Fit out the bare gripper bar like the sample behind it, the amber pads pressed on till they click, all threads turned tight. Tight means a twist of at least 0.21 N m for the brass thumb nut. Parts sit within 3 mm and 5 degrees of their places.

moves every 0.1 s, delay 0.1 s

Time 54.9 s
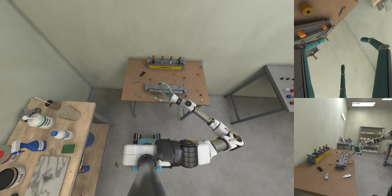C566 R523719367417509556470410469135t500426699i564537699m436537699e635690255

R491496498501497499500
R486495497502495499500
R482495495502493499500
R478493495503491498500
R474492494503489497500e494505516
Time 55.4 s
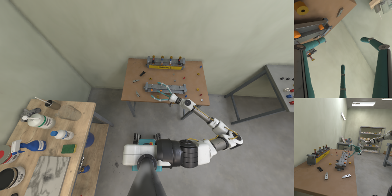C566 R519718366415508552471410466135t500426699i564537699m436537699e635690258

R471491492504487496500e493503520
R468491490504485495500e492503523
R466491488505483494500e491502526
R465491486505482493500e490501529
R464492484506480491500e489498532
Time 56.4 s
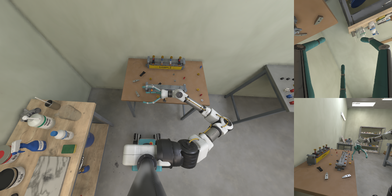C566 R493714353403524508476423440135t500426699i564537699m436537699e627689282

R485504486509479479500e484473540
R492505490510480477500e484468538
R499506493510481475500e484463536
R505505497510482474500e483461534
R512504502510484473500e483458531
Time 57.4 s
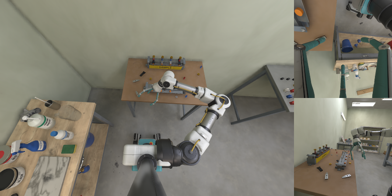C566 R499721349447582481474462411135t500426699i564537699m436537699e612659311

R532486519510495475500
R531484518510496477500e487462506
R529482518509498479500e489465504
R527481516508498481500e490466502
R524482514507499484500e491472501
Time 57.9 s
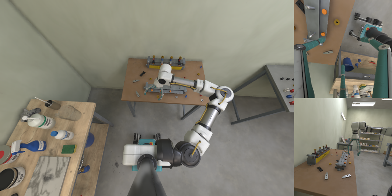C566 R515717358480598491472486405135t500426699i564537699m436537699e607642315

R520484512506500487500e493478500
R515486509505500490500e494483500
R510490506503500493500
R506493503502500495500
hold
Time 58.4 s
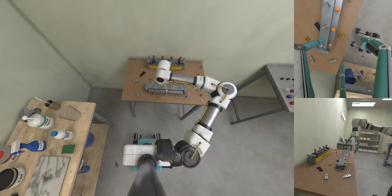C566 R525711364498600499471499404135t500426699i564537699m436537699e603632315

R500498499
hold
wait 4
R499499498
hold
hold
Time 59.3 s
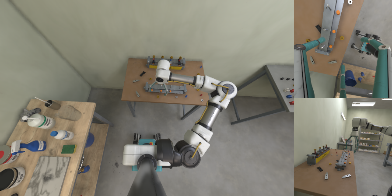C566 R526711364500600500471500404135t500426699i564537699m436537699e603631315

hold
R499499499 B502499500
B507493500
R500500500 B516485499
B524476499
B532468499
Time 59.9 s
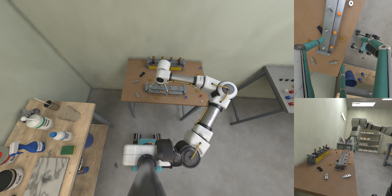C566 R527710365501600500471501404135t500426699i564537699m436537699e606632316

B538462499
B543459499
B545457499
B546456499
B546456498
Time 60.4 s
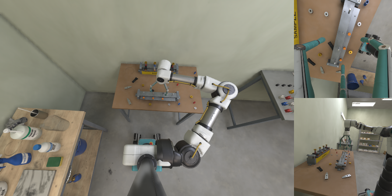C566 R527711364500600500471500404135t500426699i564537699m436537699e605632315

B544458498
B540462499
B534467499
B527474499
B519482499
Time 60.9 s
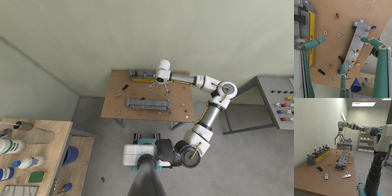C566 R525711364500600500471500404135t500426699i564537699m436537699e601631315

B510490500
hold
hold
hold
hold
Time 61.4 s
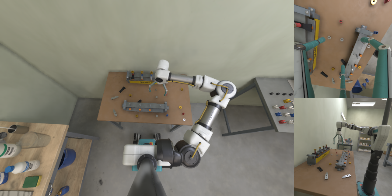C566 R524711364500600500471500404135t500426699i564537699m436537699e600631316

hold
hold
hold
hold
hold
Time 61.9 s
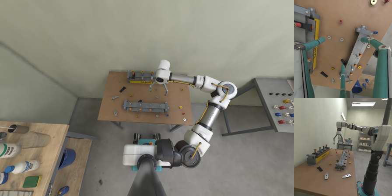C566 R526711364500600500471500404135t500426699i564537699m436537699e603632315

hold
R500502497496502504500
R502507495492505509500
R505512493486508514500
R507516491482510517500
R508519490478512519500
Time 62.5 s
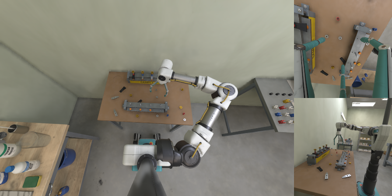C566 R526713362492599492467490406135t500426699i564537699m436537699e606635314

R508521489476513520500
R508523488474513521500
R508524487472512520500e509533495
R508524487471512520500
R507524487470511519500
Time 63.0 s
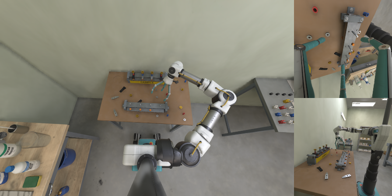C566 R528722356461584463460448424135t500426699i564537699m436537699e612648311

R507526487470510518500
R507526486469509517500
R506526486469507516500
R505525486470506516500e479544510
R506523490474503516500e474543510
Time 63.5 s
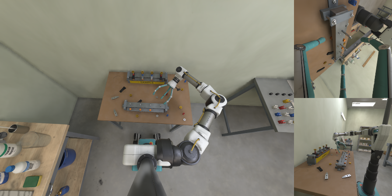C566 R529731349436548441470413462135t500426699i564537699m436537699e610666312

R507519494479501516500e471544509
R507515497484500514500e471544507
R506511498488500512500e474539504
R504507498493500508500e481527502
hold
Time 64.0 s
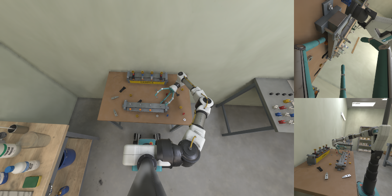C566 R532736346427513433490401491135t500426699i564537699m436537699e600683315

hold
R499499498
hold
hold
R490498499
R482498499
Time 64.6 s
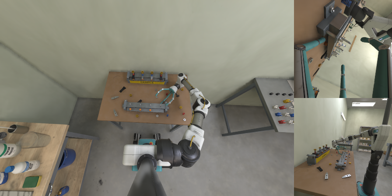C566 R532737346427508433494400494135t500426699i564537699m436537699e598686315

R476498494e497509498
R476499489e503509494
R478499484
R479499481
R479498480
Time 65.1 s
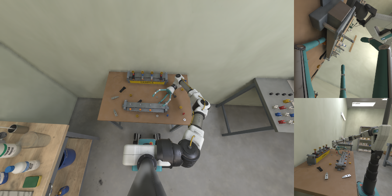C566 R524737344427509432494400494135t500426699i564537699m436537699e599689313

R479498480
R480499481
R482499483
R487499488
R493499494
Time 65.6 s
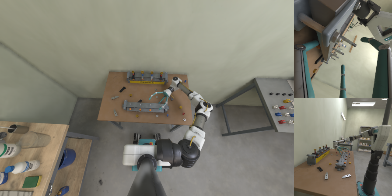C566 R516737336427509432494400494135t500426699i564537699m436537699e603690310

R497499502500502500500
R497499509500505500500
R497499513500507500500e500506497
R497499514500508499500e501508495
R497499514500508500500e501509495
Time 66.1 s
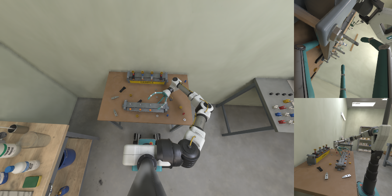C566 R514737338424509436494400494135t500426699i564537699m436537699e603690309

R496498514500508500500e500508495
R496499514500508500500e500508495
R496498514500508500500e500508495
R496499514500508500500e500508496
R496499514500508500500e500508496
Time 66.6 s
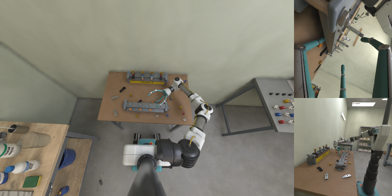C566 R513737345417509445493400495135t500426699i564537699m436537699e604694306

R496499514500507500500e499508496
R496499513500507500500e499508496
R497499508e498506497
R499497504e499503498
R503493501e501503496
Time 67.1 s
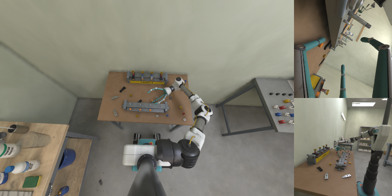C566 R511737351412508453492400496135t500426699i564537699m436537699e604697305

R508488501e503503495
R509482501e506500495
R507479501
R503483500
hold
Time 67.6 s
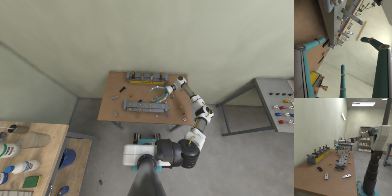C566 R514732352412509454492400496135t500426699i564537699m436537699e606697303

hold
hold
hold
R498494499503501494500
R498488499506501488500
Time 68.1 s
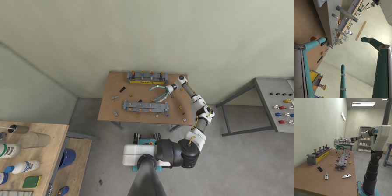C566 R514730352412509454492400496135t500426699i564537699m436537699e607696303

R498481498510500482500
R498478498512500477500
R497474498514500473500
R496472498516500470500e517455503
R496471497517500469500e512455505
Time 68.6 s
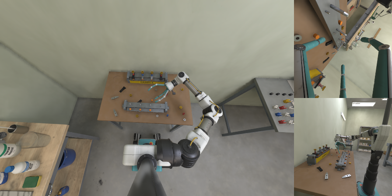C566 R514724352419541458463409481135t500426699i564537699m436537699e614685302

R495471497517500469500e506455509
R494472497516500469500
R494473496516500469500
R493474496516500468500
R493474496517500468500
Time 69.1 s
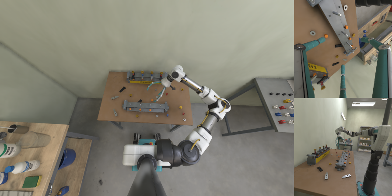C566 R514715353448581473428441463135t500426699i564537699m436537699e616667306

R493475496517500469500
R493476496516500470500
R493479496514500473500e470465523
R494483497512500477500
R495493497509500483500
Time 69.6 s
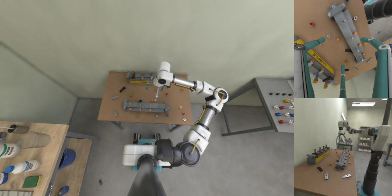C566 R515707353488599494412486454135t500426699i564537699m436537699e605652317

R497503498505500490500
R499507498
hold
hold
R499499499501500500500
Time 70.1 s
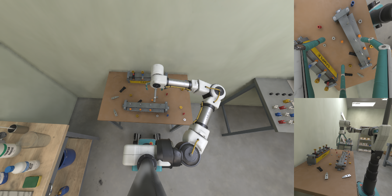C566 R515708353500600500411500454135t500426699i564537699m436537699e600647320

hold
hold
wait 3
R497498501501500500500
R494496506503501501500
R489491515508502503500
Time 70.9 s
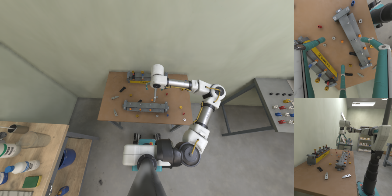C566 R515708353500600500411500454135t500426699i564537699m436537699e600647320

R483485524513502506500e501494499
R477478534518503508500e500490499
R471469542522503511500e499488499
R464457549527502513500e498486500
R458446551531501515500e497485500
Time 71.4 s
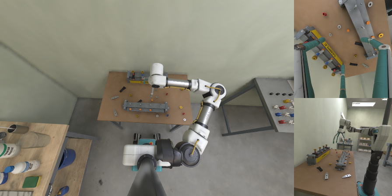C566 R507701365491598519410501457135t500426699i564537699m436537699e598644321

R453431550535498517500e497482499
R447417545537495519500e496481499
R443404536540491520500e497481498
R439395522541488521500e496482498
R436389505541483520500e497481497
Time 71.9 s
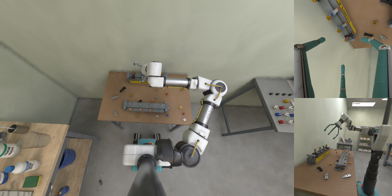C566 R486671390468572562411500454135t500426699i564537699m436537699e595636321

R435391491540479520500e497484497
R440408486535475518500e500494498
R450432486528474516500e503504499
R461453488523474512500e506512500
R469468486520474509500e508515500
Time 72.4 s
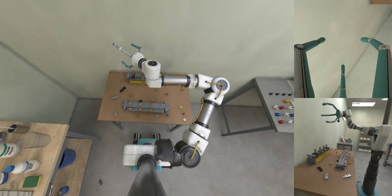C566 R459626390435521573427508432135t500426699i564537699m436537699e593629321

R475479481518475505500e507515500
R479489477516476502500e507514500
R482498475514477499500e504514501
R486505476513479497500e504514501
R489510477511481496500e503512501
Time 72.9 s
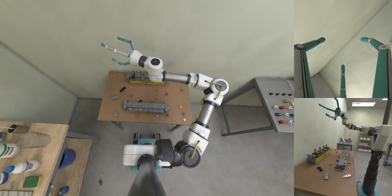C566 R447616381412500548454523414135t500426699i564537699m436537699e595633321

R492512479509484496500
R495513482507487495500
R496512486506490496500
R498509490504493497500
R498506494502495498500
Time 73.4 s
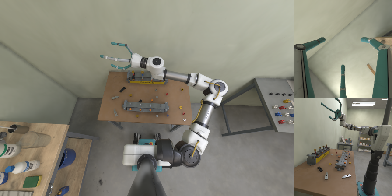C566 R443621372404501527475537410135t500426699i564537699m436537699e596636321

hold
hold
hold
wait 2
R498500496501499499500
R497502490503497498500
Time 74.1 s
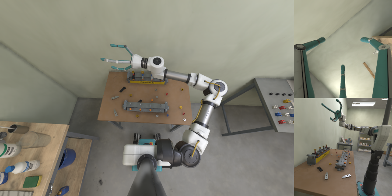C566 R443623370403502523480539410135t500426699i564537699m436537699e596636321

R495507482506493496500e501503500
R493514473509489492500e500503501
R493524464512485488500
R496537458514481483500e500498500
R502552454516478479500e500496499
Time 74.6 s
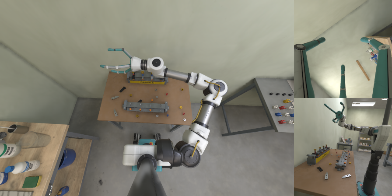C566 R441627362401508513493548413135t500426699i564537699m436537699e596636321

R511567455517476473500e499497500
R523581462517476467500e499496500
R537591471517478462500e498496500
R552597484516481457500e498495500
R566596497515484454500e497493500
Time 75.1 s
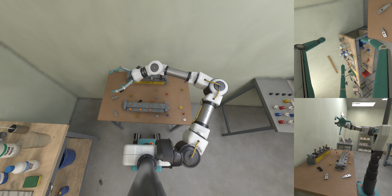C566 R448658343412546487541560432135t500426699i564537699m436537699e595634321

R577588510514488453500e497493500
R584576519513492453500e497493500
R587562524511496455500e497493500
R583546526510499459500e497493500
R574531525509501465500e497494500
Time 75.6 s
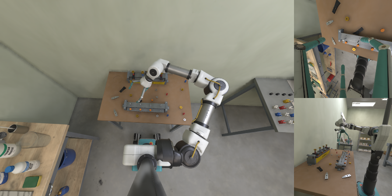C566 R483698347460591490582530451135t500426699i564537699m436537699e595632321

R561519521507502471500e498495500
R545510515505502479500e498496500
R527504509504501487500e497499501
R512501504502500493500e499498500
R503499501501500497500e500500500
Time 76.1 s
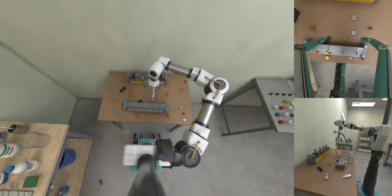C566 R511708356497600499587502451135t500426699i564537699m436537699e594630321

hold
R498499499
hold
Rt500502500i498499500m502499500
R499496498500502500500t500507500i493496500m507497500
R499492498500506500500t500513500i489494500m511494500
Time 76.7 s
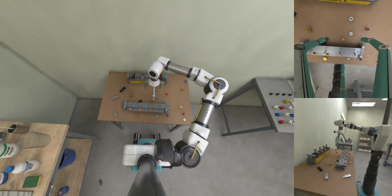C566 R512708356500600500587500451133t500427699i563536699m437536699e593630321

R499494499500511500500t500513500i489494500m511494500
R499502499500516499500t500513500i489494500m511494500
R499514499500518499500t500513500i489494500m511494500
R499523499500520500500t500512500i489494500m511494500
R499529499500520500500t500512500i489494500m511494500
